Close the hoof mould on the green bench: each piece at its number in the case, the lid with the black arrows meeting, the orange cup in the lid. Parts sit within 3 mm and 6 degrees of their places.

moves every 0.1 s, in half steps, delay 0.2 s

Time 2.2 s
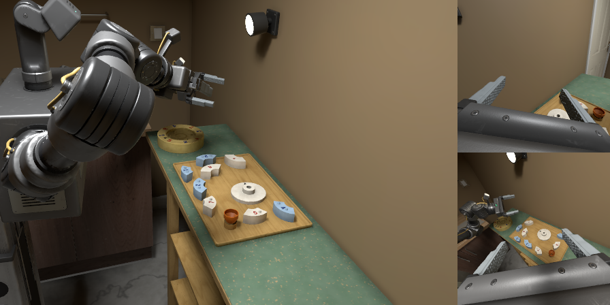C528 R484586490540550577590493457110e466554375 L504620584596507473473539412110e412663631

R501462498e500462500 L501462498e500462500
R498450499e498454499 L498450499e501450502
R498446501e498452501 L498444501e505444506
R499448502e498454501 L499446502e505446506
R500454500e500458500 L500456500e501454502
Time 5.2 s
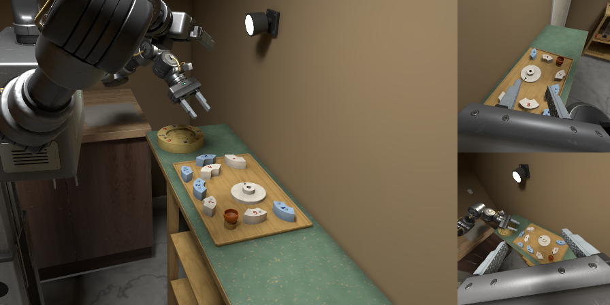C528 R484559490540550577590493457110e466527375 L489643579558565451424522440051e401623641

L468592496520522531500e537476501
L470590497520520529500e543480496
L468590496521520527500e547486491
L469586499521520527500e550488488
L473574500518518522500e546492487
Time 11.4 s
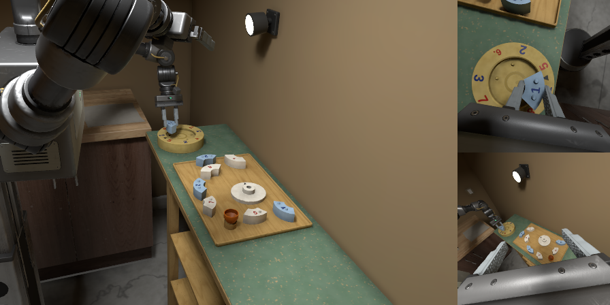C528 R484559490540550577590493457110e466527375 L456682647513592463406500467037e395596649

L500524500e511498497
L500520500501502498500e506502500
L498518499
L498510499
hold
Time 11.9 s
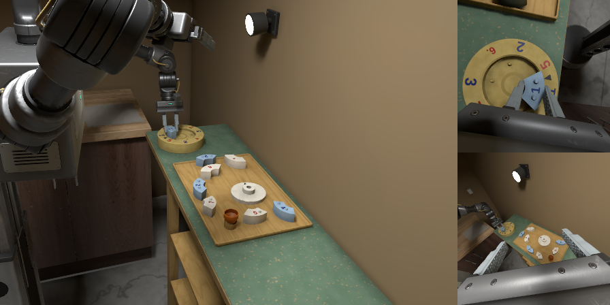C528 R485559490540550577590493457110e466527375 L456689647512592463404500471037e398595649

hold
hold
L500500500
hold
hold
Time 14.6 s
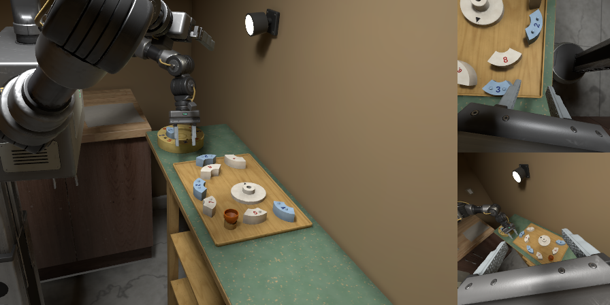C528 R484559490540550577590493457110e466527375 L477677588508591460402500480052e422596641

L540504389
L540508391500504500500
L535518406500504500500e572516443
L527528427498504499500e555520450
L515532459
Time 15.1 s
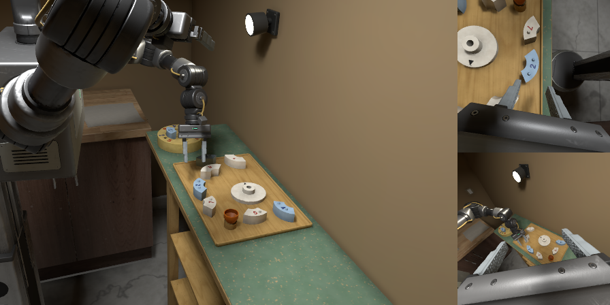C528 R484559490540550577590493457110e466527375 L488679559506591460401499485052e444601627

L505530485
L500518500500500500500
hold
hold
hold
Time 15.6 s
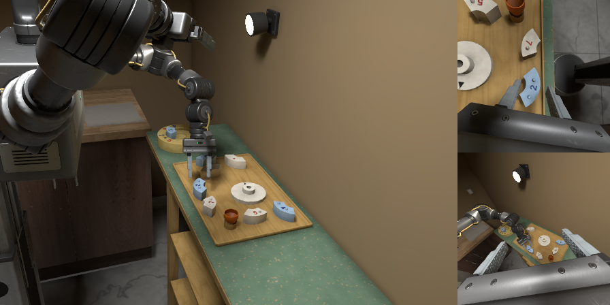C528 R484559490540550577590493457110e466527375 L491685551505591459401499486052e447605623

L500516500
L500530500
L498542501501500498500
L501542502
L500540500
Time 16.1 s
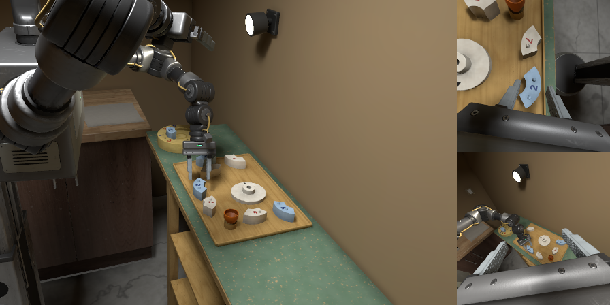C528 R484559490540550577590493457110e466527375 L491689551505591459401499486052e447608622

L501528498
L500516500
hold
hold
L500498500500500500477
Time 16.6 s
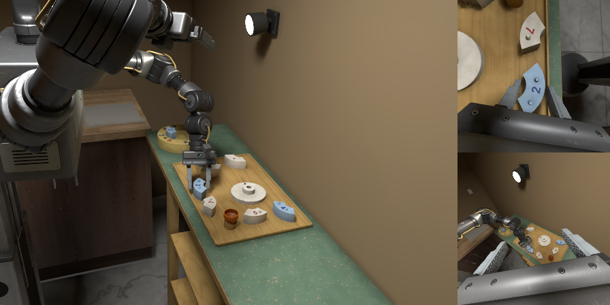C528 R485559490540550577590493457110e466527375 L491697551506591459401500486052e447612621

hold
L500500500
hold
hold
hold
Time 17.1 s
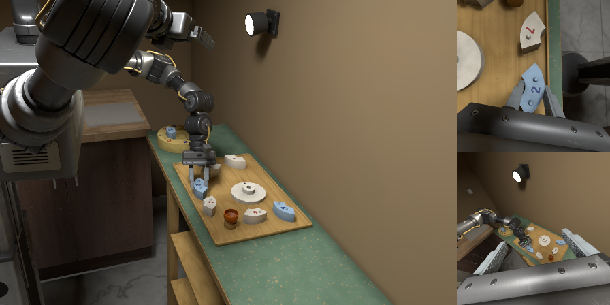C528 R484559490540550577590493457110e466527375 L491697551506591459401500486037e447612621

L500474500
L499448502500498500500
L497422516501490498500
L490418533500482500500
L489434551500472500500
L485462562500464500500
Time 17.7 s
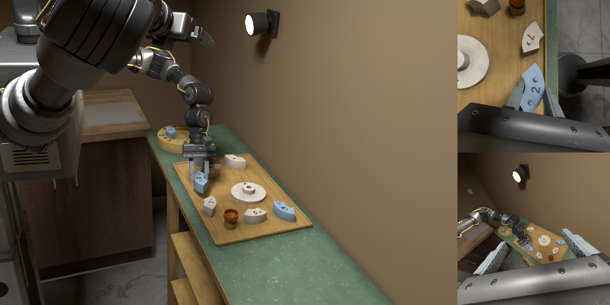C528 R485559490540550577590493457110e466527375 L490685554508591460402501481037e444604626

L485482569500460500500
L485490569499460502500
L485494569500460500500
L485494571500460500500
L485494571500460500500e443486531
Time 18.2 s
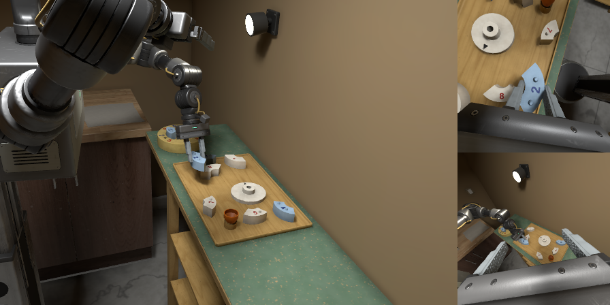C528 R484559490540550577590493458110e466527375 L487678570520591465413500450037e429601637

L485494571500460500500
L485492569500462500500
L483494570500460500500
L483494570500460500500
L483494570500460500500
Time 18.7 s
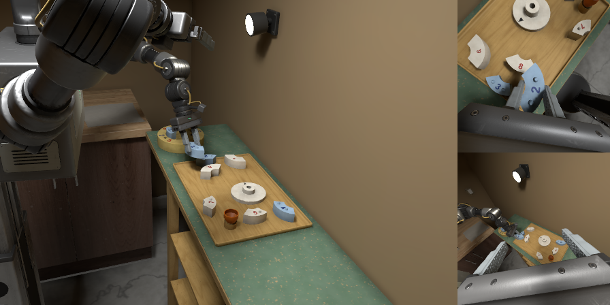C528 R484559490540550577590493458110e466527375 L483676589531591474436500423037e413598645

L484492573502460501500
L484492573502460501500
L483494570500460500500
L482494572500460500500
L482494572500460500500
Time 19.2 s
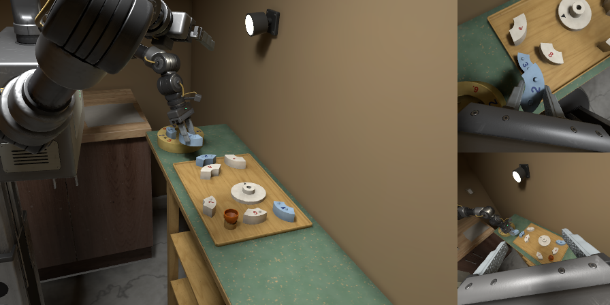C528 R484559490540550577590493457110e466527375 L479674607538591487468500405037e401595648

L482492572500460500500
L481494569502462501500
L481494569502462501500
L483496570500460500500
L483498568500462500500
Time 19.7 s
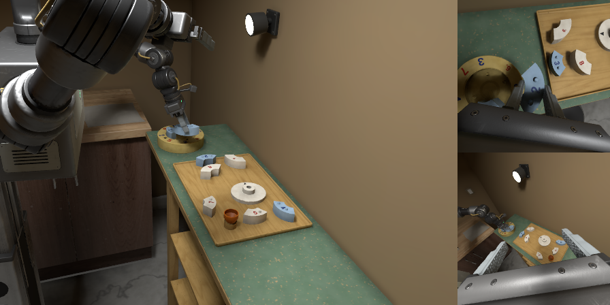C528 R484559490540550577590493457110e466527375 L474673626540592502504500400037e391593650

L485510556500470500500
L488520540502478501500
L492526520502488501500
L498524506
L500516500
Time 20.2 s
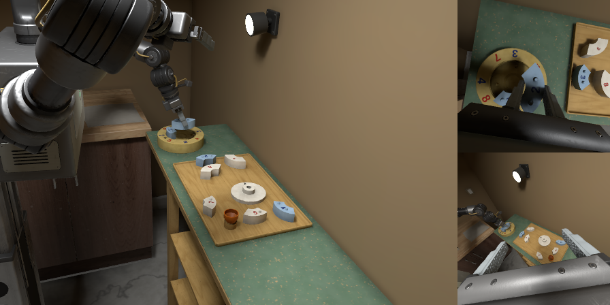C528 R484559490540550577590493457110e466527375 L470676640538592513531501405037e388593650

hold
hold
hold
hold
L501504498499504498500
L501514498499510498500
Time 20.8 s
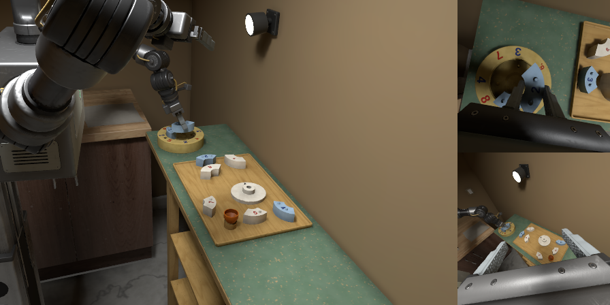C528 R484559490540550577590493457110e466527375 L470678641538592513531501405037e388594650

L498528501e500498500
L497536503e504504499
L499536504
L497532503
L499524502
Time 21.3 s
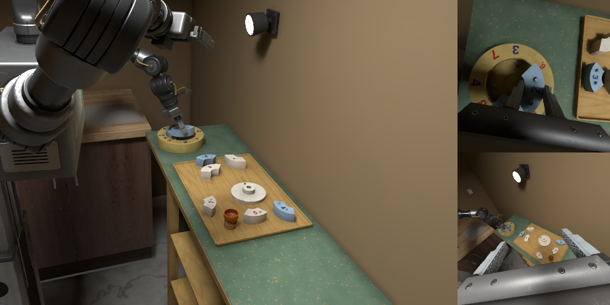C528 R484559490540550577590493457110e466527375 L470686641539591511527500404037e388595650

L500518500
hold
hold
L500500500
hold
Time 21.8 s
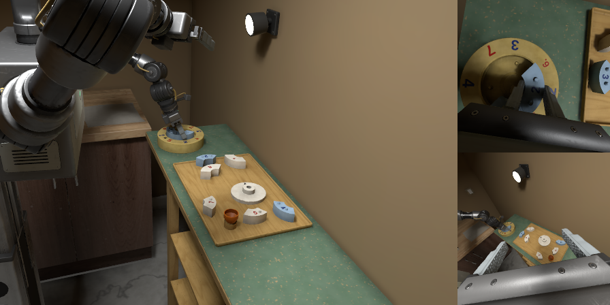C528 R484559490540550577590493457110e466527375 L470690641539591511527500404037e389597650

L500500500500500500514
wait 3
L500496500
L499476498
L502454494
L515440477
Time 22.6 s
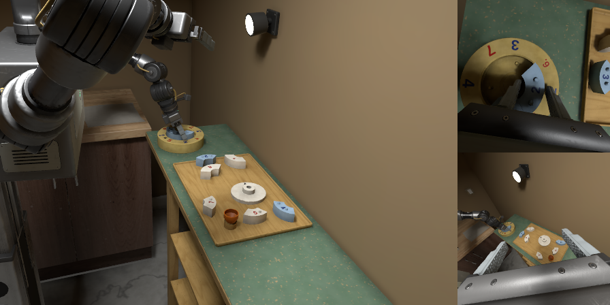C528 R484559490540550577590493457110e466527375 L470689642539591511527500404051e389596650

L532440456500496500500
L550458434501494498500
L558482419500494500500
L564496413500494500500e603512479
L564504413500492500500
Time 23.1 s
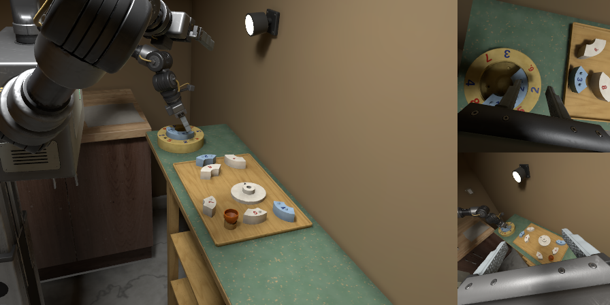C528 R484559490540550577590493457110e466527375 L477677631540591512530500404051e399596649

L562510412501492498500
L557516417501494498500
L545524434501496498500
L531532455500496500500
L516532476
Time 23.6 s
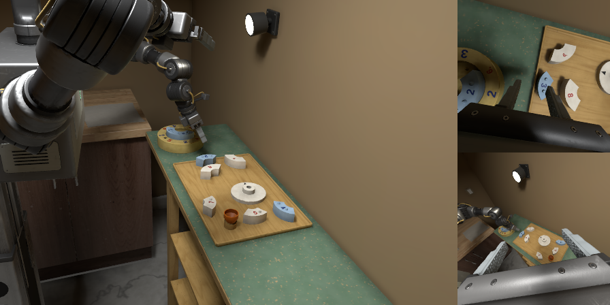C528 R484559490540550577590493457110e466527375 L493679609540590514535499406051e424601640

L504526493
hold
L498504501
hold
hold
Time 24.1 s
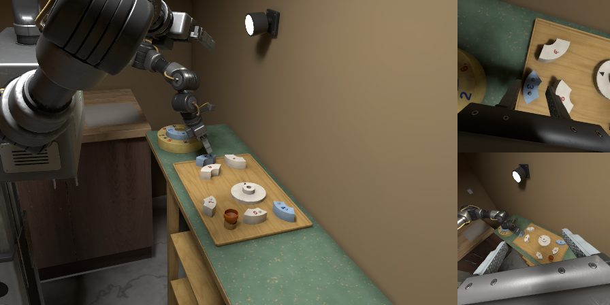C528 R484559490540550577590493457110e466527375 L496685605540591515537499407051e428604637

L502514501
L499530502
L499542502502500501500
L500544500
L500540500
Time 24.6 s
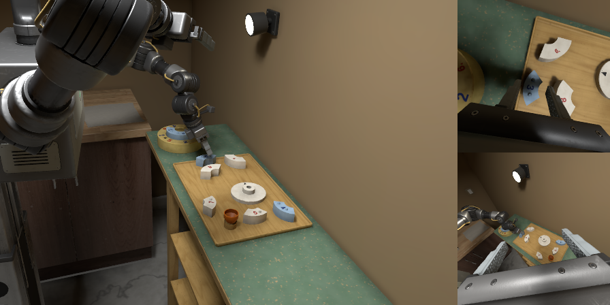C528 R484559490540550577590493457110e466527375 L496689605540591515537499407051e428607637

L500530500
L498516499
hold
hold
L500498500500500500478
